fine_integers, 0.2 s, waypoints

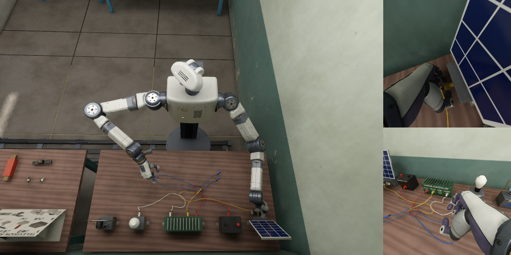R 461 -196 206, 1 61 -79, 100 -3 0, 12, tips 17 28 106, 18 66 107, 6 44 74, -10 40 66, -21 39 60. L 679 433 33, 38 -23 -90, 4 -96 26, 11, tips 17 -28 106, 18 -66 108, 7 -43 74, -10 -40 66, -22 -40 58. Base. Camera 735 -45 1518, -41 3 -91, 1 100 4
46061,-19636,20643,-18695,-18141,-6383,1179,1703,2815,10626,1779,6627,10749,622,4362,7390,-977,4032,6595,-2147,3884,5952,67859,43293,3277,28343,1241,5473,1133,1745,-2824,10605,1769,-6602,10767,651,-4312,7375,-980,-4033,6594,-2151,-4000,5843,0,0,0

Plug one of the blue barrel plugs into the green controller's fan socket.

46157,-16492,19753,-17881,-19015,-5891,1209,1705,2809,10628,1810,6646,10758,622,4357,7336,-983,4037,6533,-2088,3878,5948,66344,43272,4630,28586,765,5915,1181,1741,-2816,10605,1780,-6603,10813,652,-4349,7343,-980,-4034,6602,-2140,-4006,5848,-1,10,-1
